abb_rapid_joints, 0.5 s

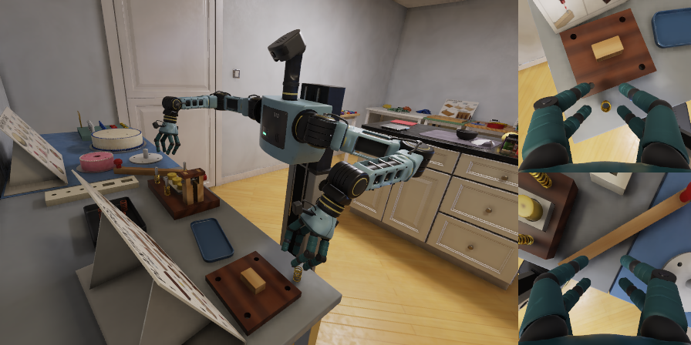R joints 89 75 -88 104 -88 76 -98, 494 -337 110, 21 16 -96, 60 -80 -1, 42, tips 19 -29 131, 19 29 131, -19 29 131, -19 -29 131. L joints 100 136 -103 131 -93 62 -104, 300 483 84, 47 -6 -88, -14 -99 0, 38, tips 19 27 131, 19 -27 131, -19 -27 131, -19 27 131. Torso joints 632. Base. Camera 616 859 494, -43 -82 -38, -90 44 7
T_ROB_R: MoveAbsJ [88.8,75.2,-88.2,104.0,-87.7,75.7,-98.2], vmax, fine, tool0;
T_ROB_R: g_MoveTo 41.9;
T_ROB_R: Set_thumb [18.6,-29.1,130.9];
T_ROB_R: Set_index [18.6,29.1,131.3];
T_ROB_R: Set_middle [-18.6,28.9,130.9];
T_ROB_R: Set_ring [-18.6,-28.9,131.0];
T_ROB_L: MoveAbsJ [99.8,136.2,-103.1,131.0,-93.1,62.4,-103.9], vmax, fine, tool0;
T_ROB_L: g_MoveTo 37.6;
T_ROB_L: Set_thumb [18.6,26.8,131.2];
T_ROB_L: Set_index [18.6,-27.0,130.9];
T_ROB_L: Set_middle [-18.6,-27.4,130.7];
T_ROB_L: Set_ring [-18.6,26.7,130.9];
Set_torso [632.4];
Set_base [0.0,0.0,0.0];

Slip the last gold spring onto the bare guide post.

T_ROB_R: Set_thumb [18.6,-28.7,131.1];
T_ROB_R: Set_index [18.6,29.1,131.5];
T_ROB_R: Set_middle [-18.6,29.0,131.2];
T_ROB_R: Set_ring [-18.6,-28.6,131.0];
T_ROB_L: MoveAbsJ [99.3,135.1,-110.8,129.2,-97.2,56.1,-104.1], vmax, fine, tool0;
T_ROB_L: Set_index [18.6,-26.8,130.8];
T_ROB_L: Set_middle [-18.6,-26.8,130.6];
T_ROB_L: Set_ring [-18.6,26.8,130.8];
Set_base [0.1,-0.2,0.0];
